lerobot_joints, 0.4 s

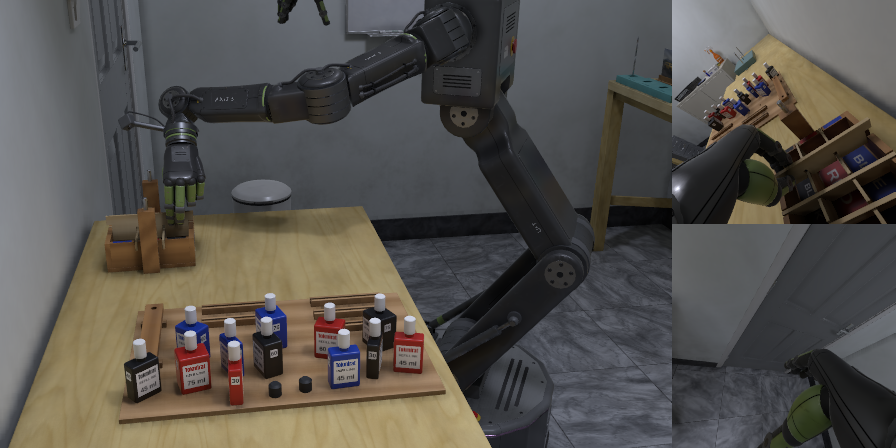R joints 116 10 -80 100 -99 100 -92, 424 52 385, 0 0 -100, 100 0 0, 96, tips 15 -12 123, 21 106 124, 4 106 125, -13 107 122, -28 104 102. L joints 59 61 -60 59 40 -101 117, 436 647 83, 1 7 -100, 55 -83 -6, 0, tips 15 -39 124, 24 -53 125, 6 -54 124, -10 -43 56, -22 -42 51. Torso joints 427. Base. Camera -342 1798 611, 34 -86 -37, -93 -36 0
{"right_j1.pos": 116.1, "right_j2.pos": 9.9, "right_j3.pos": -79.9, "right_j4.pos": 100.0, "right_j5.pos": -99.4, "right_j6.pos": 99.8, "right_j7.pos": -91.7, "right_grip.pos": 100, "right_thumb_x.pos": 15.0, "right_thumb_y.pos": -12.0, "right_thumb_z.pos": 123.1, "right_index_x.pos": 21.1, "right_index_y.pos": 105.7, "right_index_z.pos": 124.2, "right_middle_x.pos": 4.0, "right_middle_y.pos": 106.3, "right_middle_z.pos": 125.3, "right_ring_x.pos": -12.5, "right_ring_y.pos": 106.7, "right_ring_z.pos": 121.6, "right_little_x.pos": -28.1, "right_little_y.pos": 104.4, "right_little_z.pos": 102.2, "left_j1.pos": 58.9, "left_j2.pos": 61.1, "left_j3.pos": -60.2, "left_j4.pos": 59.1, "left_j5.pos": 39.6, "left_j6.pos": -101.2, "left_j7.pos": 117.1, "left_grip.pos": 0, "left_thumb_x.pos": 15.0, "left_thumb_y.pos": -39.1, "left_thumb_z.pos": 123.9, "left_index_x.pos": 23.7, "left_index_y.pos": -53.4, "left_index_z.pos": 125.3, "left_middle_x.pos": 6.1, "left_middle_y.pos": -53.9, "left_middle_z.pos": 124.3, "left_ring_x.pos": -9.9, "left_ring_y.pos": -43.1, "left_ring_z.pos": 55.8, "left_little_x.pos": -22.1, "left_little_y.pos": -42.1, "left_little_z.pos": 50.8, "t1.pos": 427.1, "forward.pos": 0.0, "left.pos": 0.0, "turn_left.pos": 0.0}

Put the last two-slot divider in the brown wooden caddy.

{"right_j1.pos": 116.1, "right_j2.pos": 9.9, "right_j3.pos": -79.9, "right_j4.pos": 99.9, "right_j5.pos": -99.3, "right_j6.pos": 99.8, "right_j7.pos": -91.7, "right_grip.pos": 100, "right_thumb_x.pos": 14.9, "right_thumb_y.pos": -12.0, "right_thumb_z.pos": 123.1, "right_index_x.pos": 21.1, "right_index_y.pos": 105.6, "right_index_z.pos": 124.3, "right_middle_x.pos": 3.9, "right_middle_y.pos": 106.3, "right_middle_z.pos": 125.3, "right_ring_x.pos": -12.6, "right_ring_y.pos": 106.7, "right_ring_z.pos": 121.6, "right_little_x.pos": -28.2, "right_little_y.pos": 104.3, "right_little_z.pos": 102.2, "left_j1.pos": 60.0, "left_j2.pos": 61.2, "left_j3.pos": -63.2, "left_j4.pos": 58.1, "left_j5.pos": 41.1, "left_j6.pos": -99.5, "left_j7.pos": 117.7, "left_grip.pos": 0, "left_thumb_x.pos": 16.2, "left_thumb_y.pos": -49.6, "left_thumb_z.pos": 120.2, "left_index_x.pos": 22.5, "left_index_y.pos": -48.1, "left_index_z.pos": 123.3, "left_middle_x.pos": 5.7, "left_middle_y.pos": -49.1, "left_middle_z.pos": 121.9, "left_ring_x.pos": -10.0, "left_ring_y.pos": -43.3, "left_ring_z.pos": 55.7, "left_little_x.pos": -21.6, "left_little_y.pos": -41.7, "left_little_z.pos": 50.8, "t1.pos": 427.0, "forward.pos": -0.1, "left.pos": 0.0, "turn_left.pos": 0.0}
